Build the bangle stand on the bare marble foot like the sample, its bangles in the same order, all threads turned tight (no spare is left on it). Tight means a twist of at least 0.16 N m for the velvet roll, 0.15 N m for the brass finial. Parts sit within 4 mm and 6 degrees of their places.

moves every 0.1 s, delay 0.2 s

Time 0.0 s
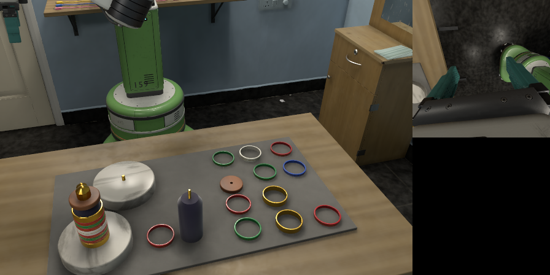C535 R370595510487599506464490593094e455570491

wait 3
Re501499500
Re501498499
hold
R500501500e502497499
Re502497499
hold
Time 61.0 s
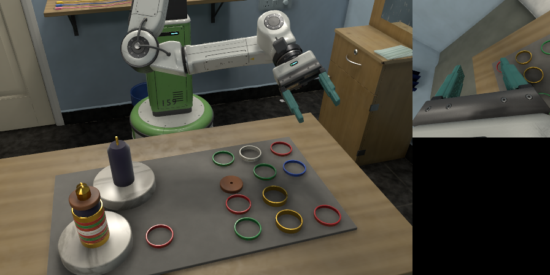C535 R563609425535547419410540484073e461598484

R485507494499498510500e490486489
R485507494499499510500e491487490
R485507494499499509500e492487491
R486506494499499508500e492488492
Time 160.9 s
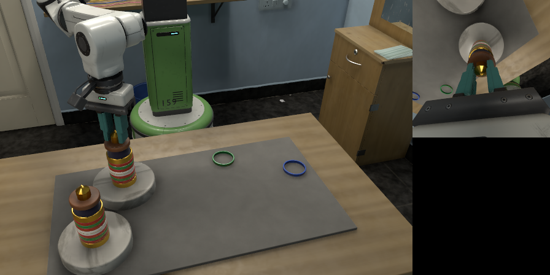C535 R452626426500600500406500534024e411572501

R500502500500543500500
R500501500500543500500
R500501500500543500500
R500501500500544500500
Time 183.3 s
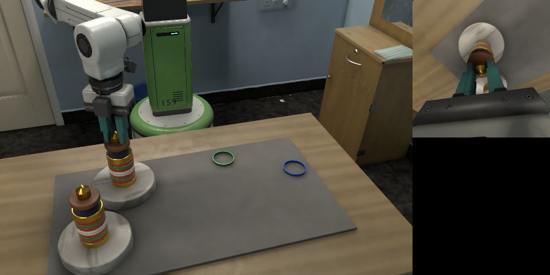C535 R452626426500600500596500471025e406560498

R500500500499546500500
R500500500499540500500
R500500500500534500500e506512504
R500500500500529500500
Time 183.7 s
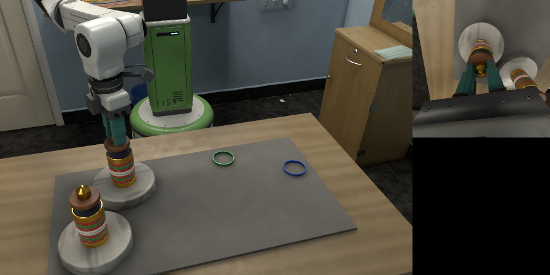C535 R452626426500600500548500412025e410570501

R500500500500525500500
R500500500500521500500
R500500500500518500500e503506502
R500500500499516500500
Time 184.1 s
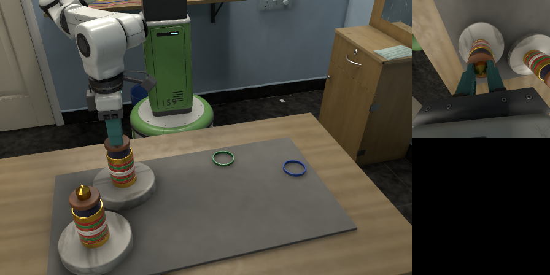C535 R452626426500600500512500401025e412574502

R500500500499510500500
hold
hold
R500500500500505500500
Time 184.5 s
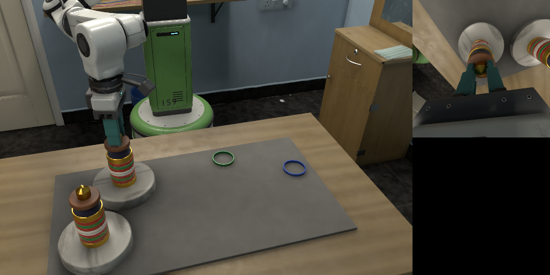C535 R452626426500600500497500400025e413576502

R500500500500510500500
R500500500500512500500
R500500500500512500500
R500500500500508500500
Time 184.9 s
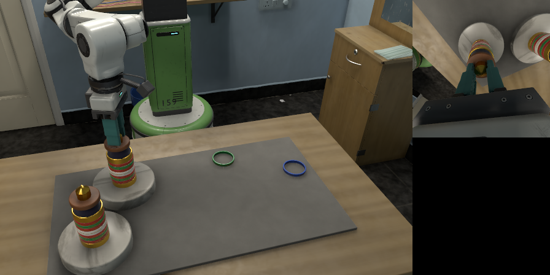C535 R452626426500600500486500401025e414578502

hold
hold
R500500500500501500515
hold
hold
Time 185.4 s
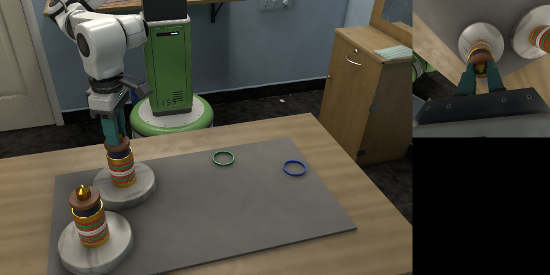C535 R452626426500600500480500402025e415578503

hold
hold
hold
R500498500500500500540
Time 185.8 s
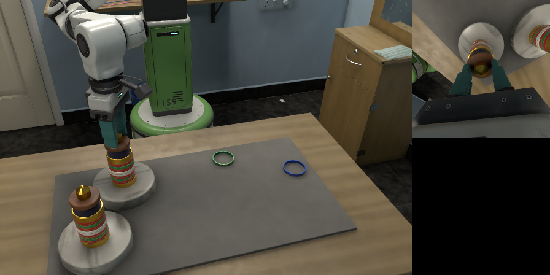C535 R452626426500600500479500402040e415579503

R500488500500500500540e495493498
R500477502499499500540e491486497
R502468511499495500533e482474501
R506466523500490500500e475465506
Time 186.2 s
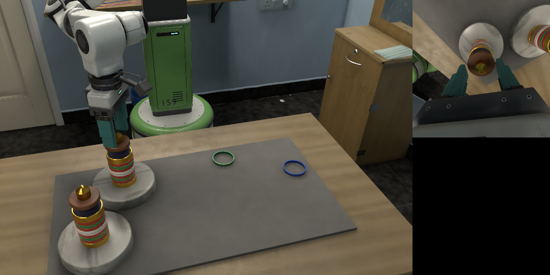C535 R452622426500600500479500402066e413576502

R509473535501486500500e475468513
R511484542501483500500e478473518
R510491537501485499500e481475517
R507494527501489499500e488483512
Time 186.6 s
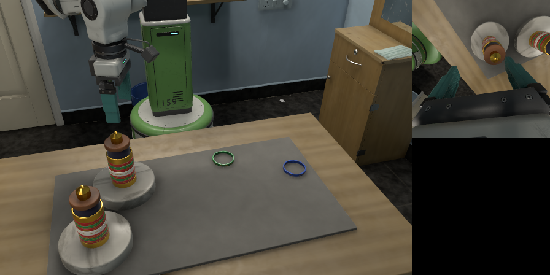C535 R456611439499600499498499400090e403563507

R503497514500494500500e495493507
R501499505
hold
hold
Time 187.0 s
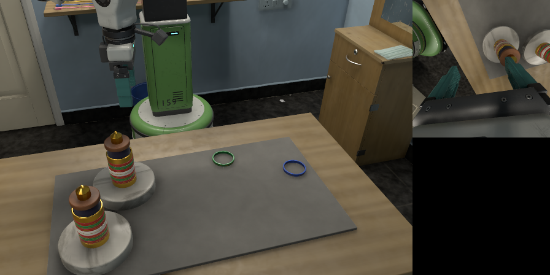C535 R457609447500600499509499400090e400558511

hold
hold
hold
hold
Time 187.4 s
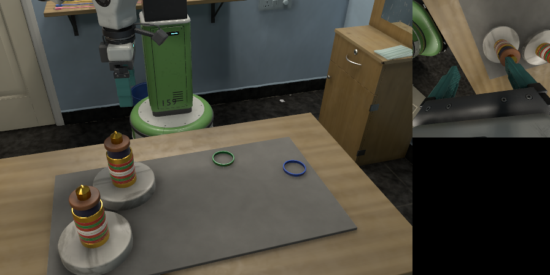C535 R457609447500600499509499400090e400558510

hold
hold
hold
hold
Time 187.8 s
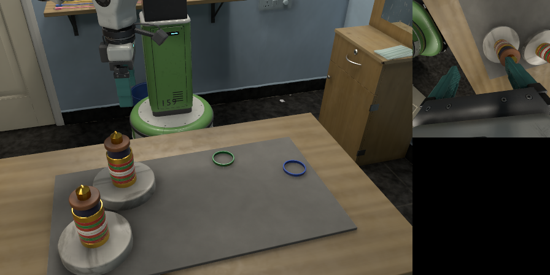C535 R457609447500600499509499400090e400558510

done
